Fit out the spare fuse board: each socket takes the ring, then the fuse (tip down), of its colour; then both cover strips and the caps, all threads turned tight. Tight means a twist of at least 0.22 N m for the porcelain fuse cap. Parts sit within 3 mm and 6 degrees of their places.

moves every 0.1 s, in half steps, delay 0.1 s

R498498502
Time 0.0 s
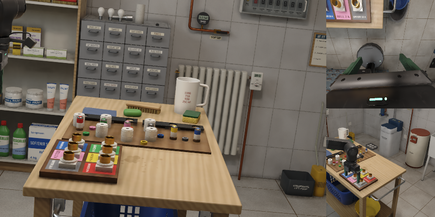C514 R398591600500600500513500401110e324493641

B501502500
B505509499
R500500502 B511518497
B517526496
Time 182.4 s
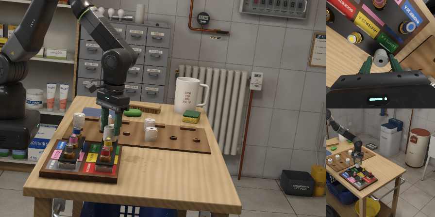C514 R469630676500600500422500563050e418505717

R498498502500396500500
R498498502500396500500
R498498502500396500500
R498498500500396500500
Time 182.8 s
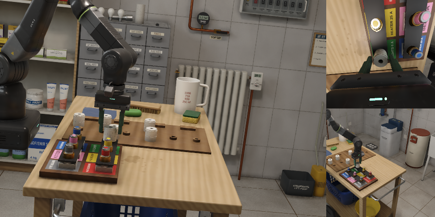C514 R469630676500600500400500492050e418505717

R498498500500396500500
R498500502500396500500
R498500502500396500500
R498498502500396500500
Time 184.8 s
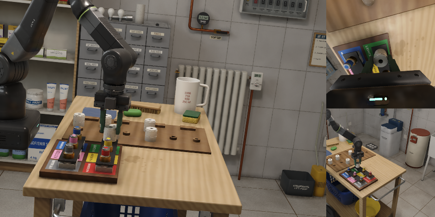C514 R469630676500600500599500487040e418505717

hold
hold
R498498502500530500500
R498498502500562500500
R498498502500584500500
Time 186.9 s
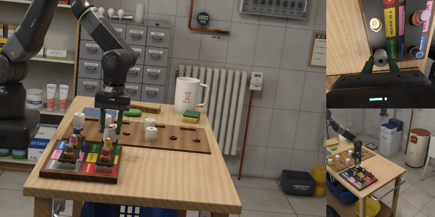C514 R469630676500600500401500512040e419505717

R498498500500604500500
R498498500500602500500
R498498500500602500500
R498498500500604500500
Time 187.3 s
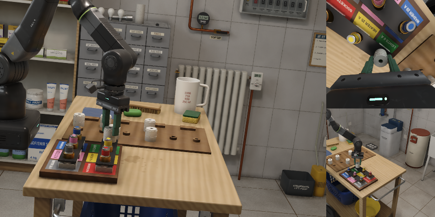C514 R469630676500600500436500577040e419505717

R498498500500602500500
R498498500500590500500
R498498500500574500510
R498498500500546500500
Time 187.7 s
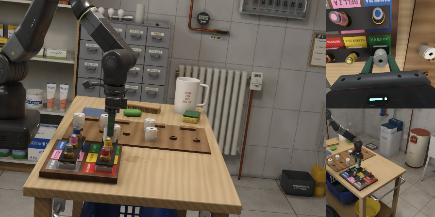C514 R469630676500600500501500600040e419505717

R498498502500516500500
R498498502500476500500
R498498502500442500500
R498498502500416500500
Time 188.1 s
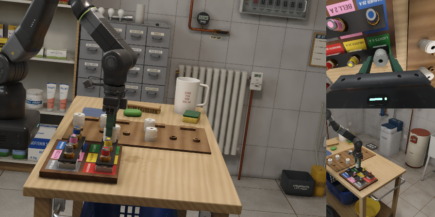C514 R469630676500600500501500600050e419505717

R498498502500402500500
R498498502500398498500
R498498502500396498500
R498498502500396500500
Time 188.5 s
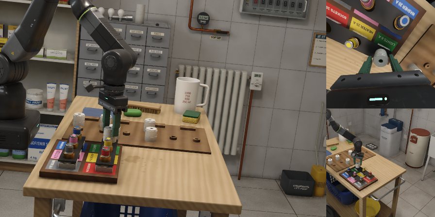C514 R469630676500600500436500577050e419505717

R498500502500396500500
R498500500500396500500
R498498500500396500500
R498498502498396500500
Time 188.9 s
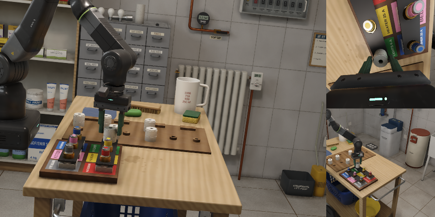C514 R469630676500600500401500510050e419505716

R498498502498396500500
R498498502500396500500
R500498502500396500500
R498498502500396500500
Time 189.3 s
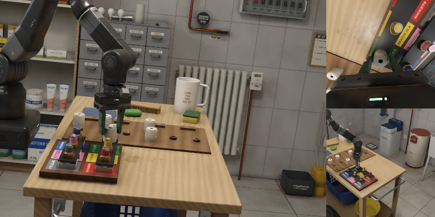C514 R469630676500600500421500438050e419505717

R498498502500396500500
R498498502500396500500
R498500502500396500500
R498500502500396500500
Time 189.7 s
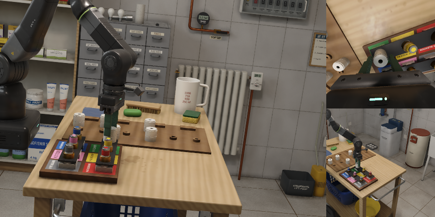C514 R469630676500600500486500401050e419505717

R498498500498396500500
R498498500498396500500
R498498502500396500500
R498498502500396500500
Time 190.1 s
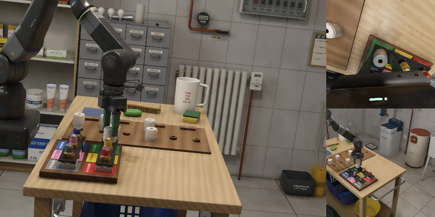C514 R469630676500600500559500419050e419505717

R498498502500398500500
R498498502500408500500
R500498502500426500482
R498498502500458500500
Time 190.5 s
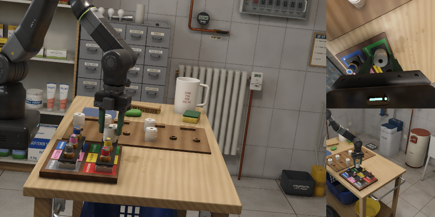C514 R469630676500600500597500476050e419505717

R498500502500488500500
hold
hold
hold
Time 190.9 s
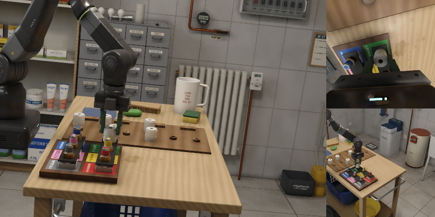C514 R469630676500600500599500487040e419505716

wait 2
R498498502500530498500
R498498502500562500500
R498498502500586500500
R498498502500598500500
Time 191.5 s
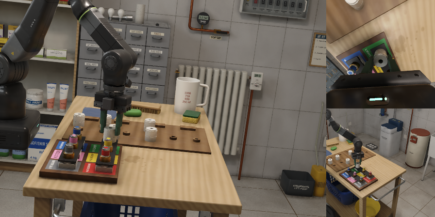C514 R469630676500600500591500459040e419505716

R498498502500602500500
R498498502500604500500
R498498502500604500500
R498498502500604500500
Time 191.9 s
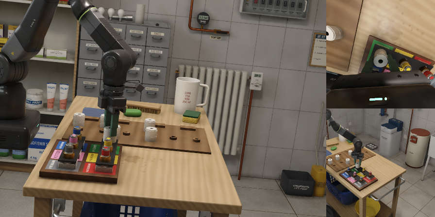C514 R469630676500600500538500407040e419505716

R500498500500604500500
R500498500500604500500
R500498500500604500500
R498498500500604500500
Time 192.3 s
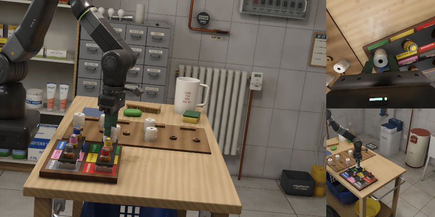C514 R469631676500600500463500407040e419505716

R498498500500604500500
R498498500500604500500
R498498500500604500500
R498498500500604500500
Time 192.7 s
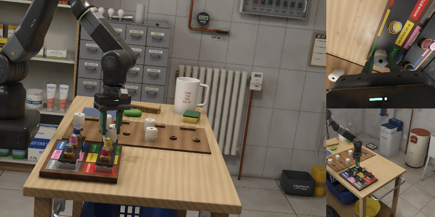C514 R469631676500600500409500458040e419505717

R498498500500604500500
R498498500500604500500
R498498500500604500500
R498498500500602500500
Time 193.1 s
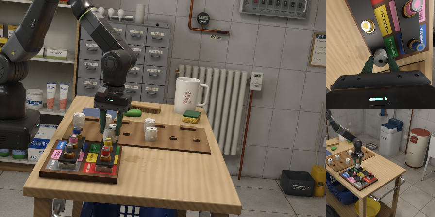C514 R469631676500600500406500533040e419505717

R498498500500592500500
R498498500500580500500
R498498500500560500500
R498498502500542500500
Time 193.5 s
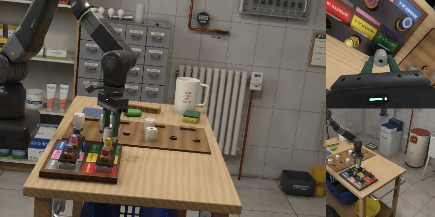C514 R469631676500600500443500582042e419505716

R500498502500526498500
R500498502500516498500
R498498500500512500500
R498498500500512500500
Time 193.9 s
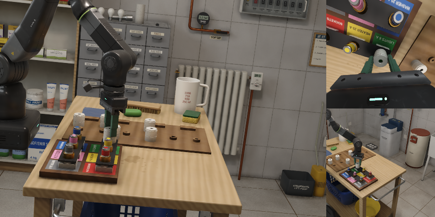C514 R469631676500600500457500590041e419505716

hold
hold
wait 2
R500498502500504500500
R500498502500508500500
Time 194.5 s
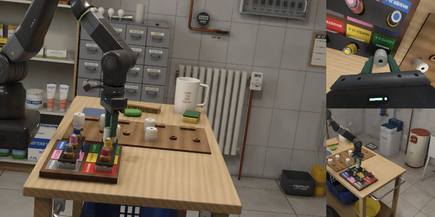C514 R469631676500600500460500592041e419505716

R498498502500512500500
R498498500500514500500
R498498500500514500500
hold
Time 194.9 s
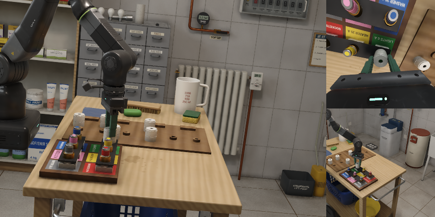C514 R469631676500600500467500594041e419505716

hold
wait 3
R500498502500506500500
R500498502500512500500
R498498500498514500500
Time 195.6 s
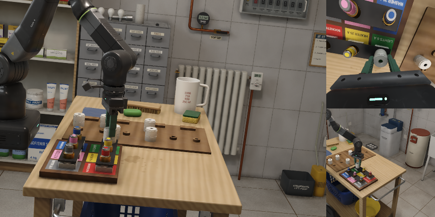C514 R469631676500600500470500595041e419506716

R498498500498512500500
hold
R500498502500504498500
hold
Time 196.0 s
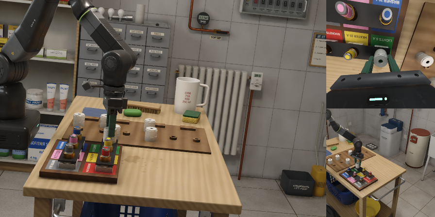C514 R469631676500600500477500597040e419505716

hold
R500498500500508500500
R500498500500512500500
R498498500500514500500
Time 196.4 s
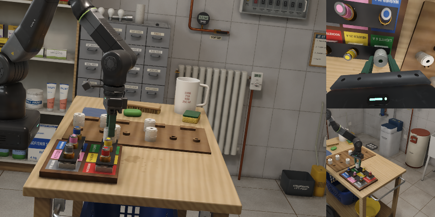C514 R469631676500600500479500598040e419505716

R498498500500516500500
hold
hold
R498498502500504500517
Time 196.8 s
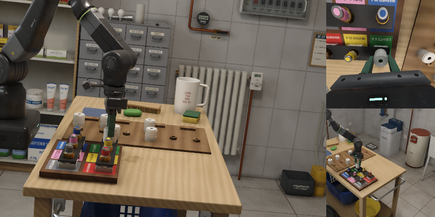C514 R469631676500600500485500599040e419506716

hold
hold
hold
hold
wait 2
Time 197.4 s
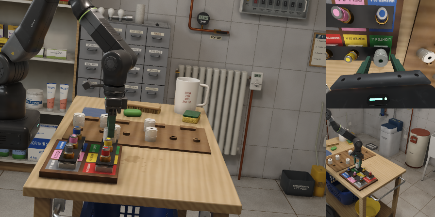C514 R469631676500600500486500599058e419505716

hold
R498486502
R498470502500498500500
R497454510500480498500
R498450522500460498500
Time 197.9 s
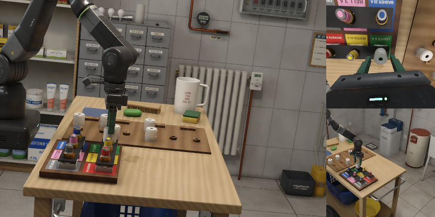C514 R469627676500600500484500599058e417504717

R498460536498444500500
R499474546498434500500
R499486548500430500500
R499492544500428500500
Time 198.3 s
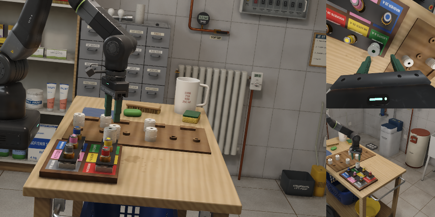C514 R469619684501600500445501583058e411500723

R499494546500428500500
R499496550500430500500
R500496554500430500500
R500498558500430500500
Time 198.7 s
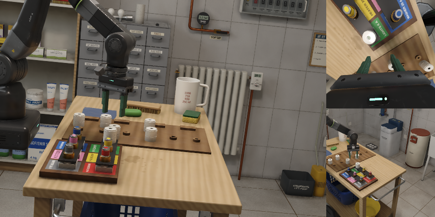C514 R469619694501600500410501544058e409498727

R498502556500428500500
R498504554500428500500
R499506548500430500500
R499510544500430500500
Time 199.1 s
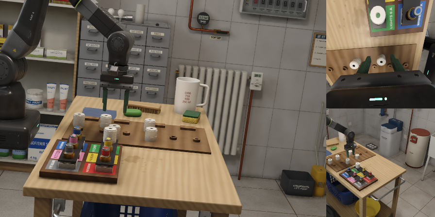C514 R470619706501600499400501492058e407497732

R500514540502430502500
R500518538502430500500
R498526534500430500500
R497534530500432500500
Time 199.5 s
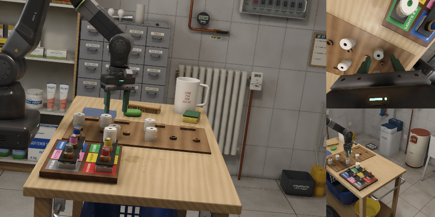C514 R470623714500600500417500444058e408498736

R500536522500440500500
R501532512500452500500
R497524506500466500500
R498516504500480500500
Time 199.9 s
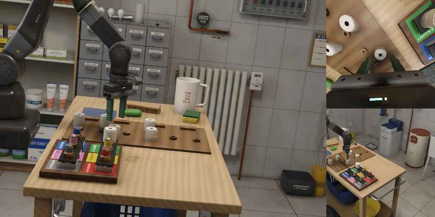C514 R470630718500600500447500415058e414500737

R498506502500490500500
hold
hold
R498512502
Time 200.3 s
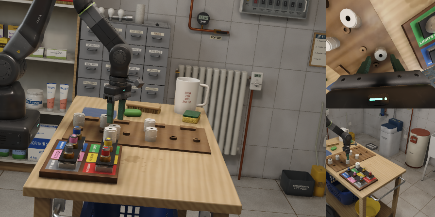C514 R470632718500600500453500412058e415501737

R498526502
R498534502
R498532500
R498524500
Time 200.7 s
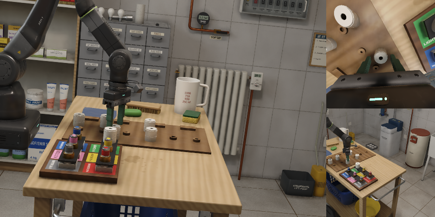C514 R470637718500600500453500412058e419503737

R498516500
hold
R498502502
hold
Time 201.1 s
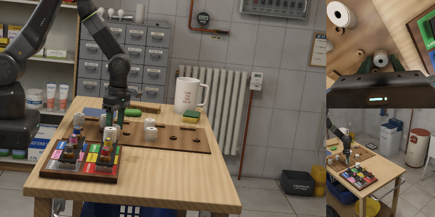C514 R470640718500600500453500412058e422504737

R498498500500500498473
R498498500
hold
hold
hold
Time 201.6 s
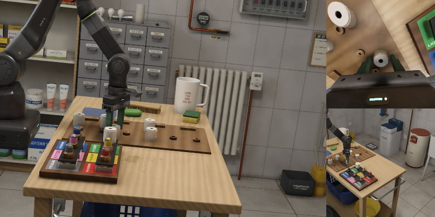C514 R470640718501600500453500412058e422504737

hold
hold
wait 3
R498488500500492500500
R498476500500480500500
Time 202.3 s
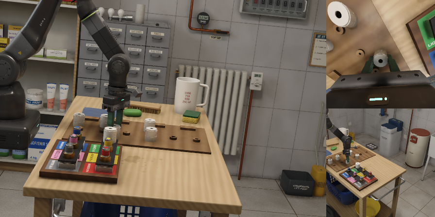C514 R470640718500600500453500412040e422504737

R496458498500462500500
R493446493500442500500
R491442489500432500500
R490444485500428500500
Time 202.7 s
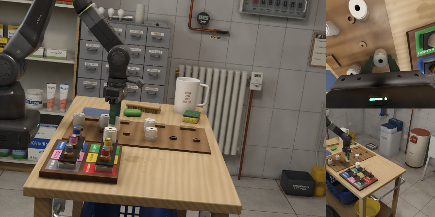C514 R469631717500600500485500401040e415501737

R486450480500426500500
R483454474500424500500
R479462470498424500500
R476468465498424500500
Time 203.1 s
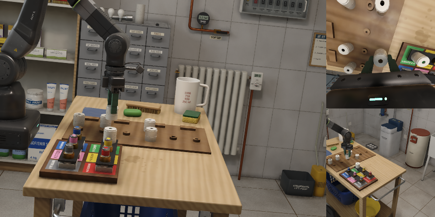C514 R466621713500600501539500408040e406497736

R472474461500426500500
R470478457500426500500
R467484450498424500500
R466490446498424500500
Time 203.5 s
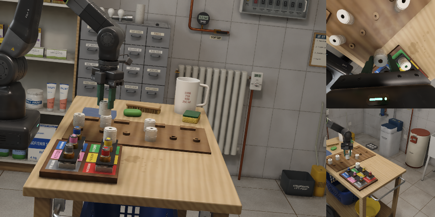C514 R460616704501600500581500442040e399494733

R464496444500424500500
R464498444500424500500
R464500446498426500500
R467500450498426500500
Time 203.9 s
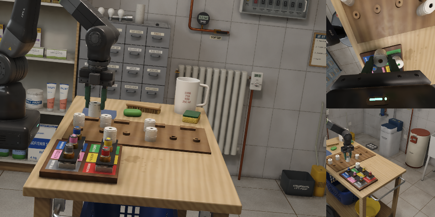C514 R453615692501600501600500494040e396494730

R471502455498424500500
R472504459498426500500
R469508454498432500500
R467516452500442500500
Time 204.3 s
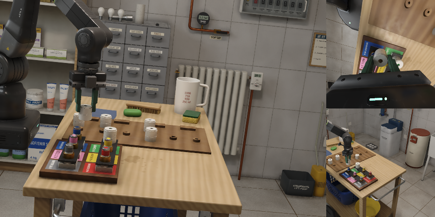C514 R447616682501600500589499546040e395494726

R476530465500460500500
R488542485498478502500
R496540498498490502500
R500528500
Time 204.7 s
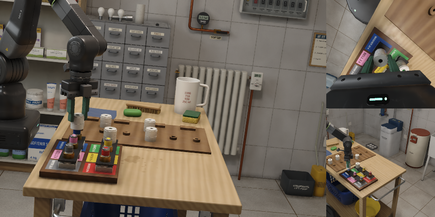C514 R442623675500600500574500567040e398496721

R500514502
R498504502
hold
hold
hold
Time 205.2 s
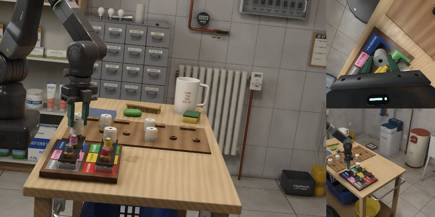C514 R442626675500600500574500568040e401497719

hold
hold
R500498502
hold
hold
R500500502
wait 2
R500502502
R500506502
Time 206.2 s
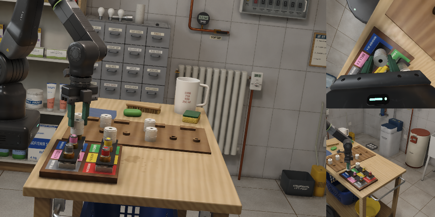C514 R443626675500600500574500567040e401497719

R500508502
R498508502
R498506502
R500506502
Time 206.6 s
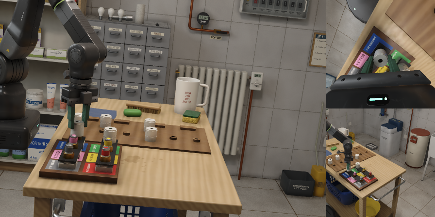C514 R443628675500600500574500568041e403498719

hold
hold
R498506502500530500500
R498506502500564500500
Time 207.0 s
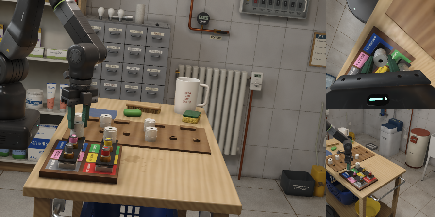C514 R443628675500600500574500568040e403498718

R500506502500588500500
R500506502500602498500
R500506502500608498500
R500506502500608500500
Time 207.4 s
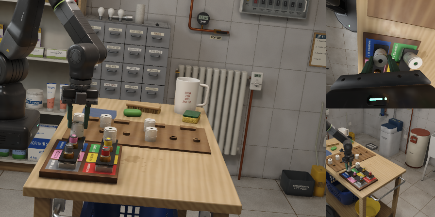C514 R443628675500600500599500516040e403498718

R500506502500608498500
R500506502500610498500
R500506502500610498500
R500506502500608498500
